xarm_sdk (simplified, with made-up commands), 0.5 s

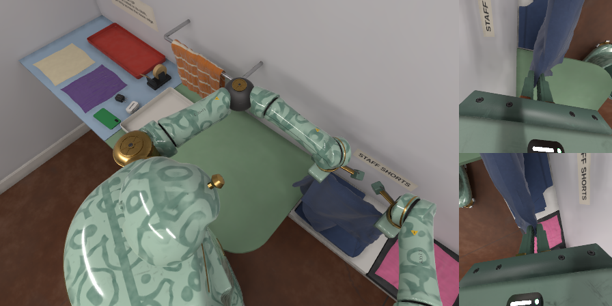R 612 -154 335, 30 12 -95, 91 27 33, 7. L 540 52 339, 31 11 -95, -90 -28 -33, 8. Base. Camera 97 -176 1129, 22 46 -86, 90 -44 -1
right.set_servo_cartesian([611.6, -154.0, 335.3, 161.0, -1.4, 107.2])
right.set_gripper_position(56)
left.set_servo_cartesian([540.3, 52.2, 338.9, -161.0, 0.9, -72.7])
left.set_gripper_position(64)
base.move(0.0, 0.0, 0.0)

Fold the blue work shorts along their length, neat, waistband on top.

right.set_servo_cartesian([646.5, -148.5, 334.9, 152.7, -0.7, 112.6])
right.set_gripper_position(31)
left.set_servo_cartesian([562.5, 53.7, 339.2, -152.4, -0.2, -67.2])
left.set_gripper_position(33)
base.move(0.0, 0.1, 0.0)
